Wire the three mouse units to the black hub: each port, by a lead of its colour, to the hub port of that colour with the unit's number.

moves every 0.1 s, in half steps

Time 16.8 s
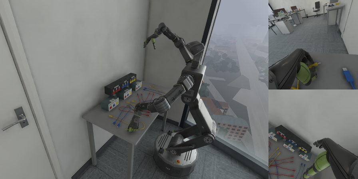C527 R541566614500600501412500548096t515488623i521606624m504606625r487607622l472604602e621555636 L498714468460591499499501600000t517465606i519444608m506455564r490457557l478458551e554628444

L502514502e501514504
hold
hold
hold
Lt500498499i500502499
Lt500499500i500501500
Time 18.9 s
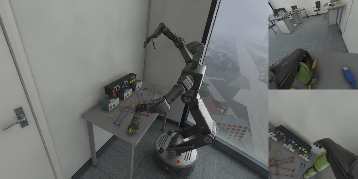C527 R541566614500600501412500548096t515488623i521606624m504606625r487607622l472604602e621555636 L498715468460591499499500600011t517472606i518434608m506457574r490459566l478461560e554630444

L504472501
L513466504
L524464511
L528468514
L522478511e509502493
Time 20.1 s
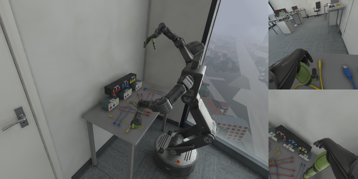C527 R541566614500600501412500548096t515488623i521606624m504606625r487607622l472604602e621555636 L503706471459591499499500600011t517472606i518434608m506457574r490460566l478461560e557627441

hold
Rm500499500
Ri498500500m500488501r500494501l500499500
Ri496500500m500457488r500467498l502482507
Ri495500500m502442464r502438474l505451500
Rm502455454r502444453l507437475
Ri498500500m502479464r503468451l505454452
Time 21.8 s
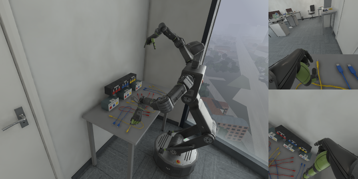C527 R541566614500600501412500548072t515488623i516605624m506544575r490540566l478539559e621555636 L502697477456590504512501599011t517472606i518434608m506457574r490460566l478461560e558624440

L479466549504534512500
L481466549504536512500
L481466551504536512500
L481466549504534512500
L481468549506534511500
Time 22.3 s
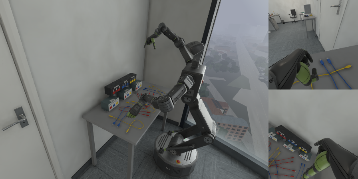C527 R541566614500600501412500548072t515488623i516605624m506544575r490540566l478539559e621555636 L495688491452585522543501590011t517472606i518434608m506457574r490460566l478461560e558622439

L479466549507536509500
L479466549507536509500
L480468547507534509500
L480470545507530509500
L483474537507526507500
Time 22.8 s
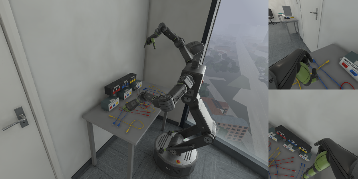C527 R541566614500600501412500548072t515488623i516605624m506544575r490540566l478539559e621555636 L488680504455579542569501572011t517472606i518434608m506457574r490460566l478461560e559620438

L489482526505518503500
L496488513502510502500
hold
hold
hold
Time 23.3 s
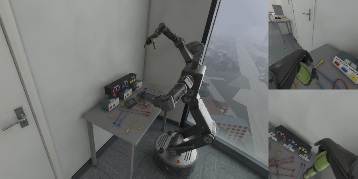C527 R541566614500600501412500548072t515488623i516605624m506544575r490540566l478539559e621555636 L486678508458577548576500565011t517472606i518434608m506457574r490460566l478461560e560619437

B500502501
B501507504
L502498500 B503514509
B505523514
B506531519
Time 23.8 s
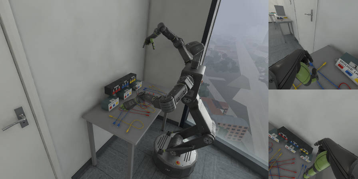C527 R536566608500600500411499546072t515488623i516605624m506544575r490540566l478539559e615555631 L484678500457577547574501567011t517472606i518434608m506457574r490460566l478461560e558619431

B506538523
B507544527
B508549530
B509553532
B509555534
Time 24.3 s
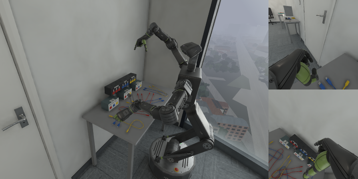C527 R514566576500600501407500536072t515488623i516605624m506544575r490540566l478539559e591555608 L474678463452577542566500575011t517472606i518434608m506457574r490460566l478461560e556619403

B509557535
B509557535
B509557534
B509554533
B509551532
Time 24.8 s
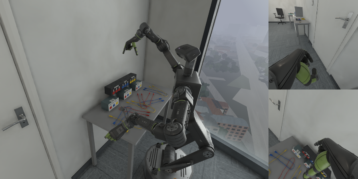C527 R492566533500600501403500524072t515488623i516605624m506544575r490540566l478539559e564555575 L467678416447577536556500583011t517472606i518434608m506457574r490460566l478461560e556619367

B508547529
B507542525
B506535521
B505528518
B503520513
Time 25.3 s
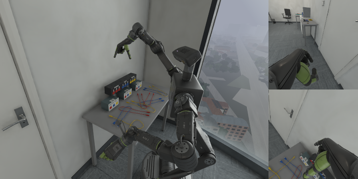C527 R481566502500600501401500515072t515488623i516605624m506544575r490540566l478539559e549555551 L467678383444577531548500588011t517472606i518434608m506457574r490460566l478461560e560619343

B502512508
hold
hold
hold
hold
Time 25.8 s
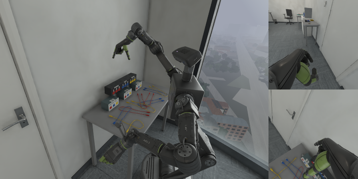C527 R480566499500600500401500514072t515488623i516605624m506544575r490540566l478539559e546555548 L467678380443577530547501588011t517472606i518434608m506457574r490460566l478461560e560619339

hold
hold
hold
hold
hold
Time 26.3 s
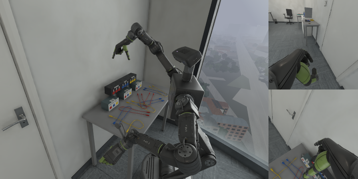C527 R479566497500600501401500513072t515488623i516605624m506544575r490540566l478539559e546555547 L467678379444577530547500588011t517472606i518434608m506457574r490460566l478461560e561619339

hold
R504510501t500506502i499494502
R504524499498500500500t500512501i499489501 L502498500
R502548500496502501500i500488501
R502568498492504501500t500511499i500489497
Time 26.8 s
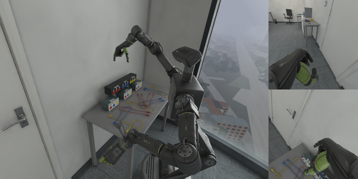C527 R479572497499600499401500514056t515498625i515595626m506544575r490540566l478539559e546557551 L467678379444577530547500588011t517472606i518434608m506457574r490460566l478461560e561619339

R504586497492504501500t500509495i500489489
R504592497492502503500t500511489i501486483
R504596497490502501500t500512484i501489486
R506596497490504501500t501510486i502490492
R504596497492504501500t501512492i501490498
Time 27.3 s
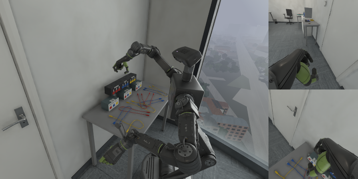C527 R480598496498600491401500517030t516515609i516576608m506544575r490540566l478539559e542567562 L467678379444577530547500588011t517472606i518434608m506457574r490460566l478461560e561619339

R503596495492502501500t501510497i501494499e491536523
R503598495490502501500t501510499i500495500e491536521
R504596497490504503500t500503499i500498499
R504596497490504503500t500504498i501490496m500500498r500500498l501501499
R504596497492504501500t500499500i500497500m500500499r500500499l501500500
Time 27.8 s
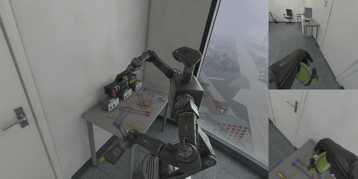C527 R480625494496598483402500520014t517526606i517567607m506544574r490540566l478539559e539578568 L467678379444577530547500588011t517472606i518434608m506457574r490460566l478461560e561619339

R504596497492504501500t501501501m500500501r500500501
R503596495492502503500t500503500i500498501m500500501r500500501
R503598495490502503500t501512496i502489495m500500497r500500498l500500498
R504598497490504503500t500501500i500501500m500501500r500500499l500500501
R504596497492504503500m500500501r500500501l500500501e484554500
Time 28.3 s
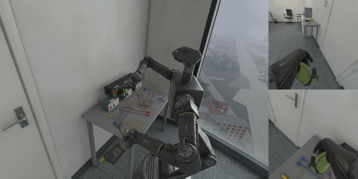C527 R480652492494597475403500523002t518534604i519558605m506544572r490540565l479539558e535593570 L467678379444577530547500588011t517472606i518434608m506457574r490460566l478461560e561619339

R504596497492504503500r500500501e486556500
R503596495490504503500r500500501e488562500
R503598495490502503500
R504598497492502503500
R504596497492504503500
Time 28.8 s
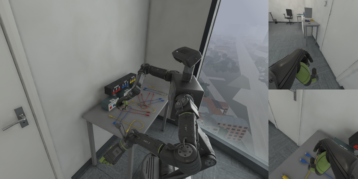C527 R480679490491594467403500525011t517529606i518565607m506543574r490540566l479539560e532611569 L467678379444577530547500588011t517472606i518434608m506457574r490460566l478461560e561619339

R504596497490504503500
R504594497492504503500
R504584497494504503500
R504568497494502503500
R504544499
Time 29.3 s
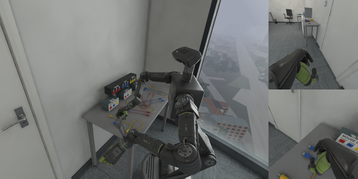C527 R480703489489592461404500528011t517529606i518566607m506543574r490540566l479539560e533629567 L467678379444577530547500588011t517472606i518434608m506457574r490460566l478461560e561619339

R502524502
R500508502
R502502502
hold
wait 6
R502496502
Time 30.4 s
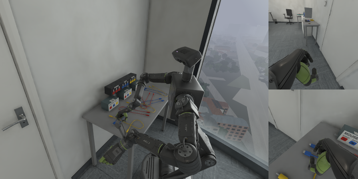C527 R480707489488591461404500528011t517529606i518566607m506543574r490540566l479539560e533632567 L467678379444577530547500588011t517472606i518434608m506457574r490460566l478461560e561619339

hold
R502496502
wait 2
R497504496t500498500i500502500
R488512489500498500500
R479524483500496500500
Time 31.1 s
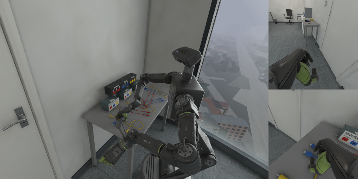C527 R479708488489591461404500528013t517527606i518567607m506543574r490540566l479539560e532633565 L467678379444577530547500588011t517472606i518434608m506457574r490460566l478461560e561619339

R473532478500496500500e483514464
R482534484500496502500e488516469
R493530493
R500522500
R502516502i499500501
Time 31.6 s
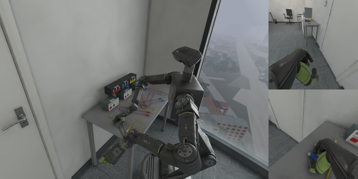C527 R475715484489591461403499525013t517527606i518566606m506543574r490540566l479539560e530637559 L467678379443577530547500588011t517472606i518434608m506457574r490460566l478461560e561619339

R503514504
hold
hold
Ri500501501
Rt499504501i500496501
R502504502
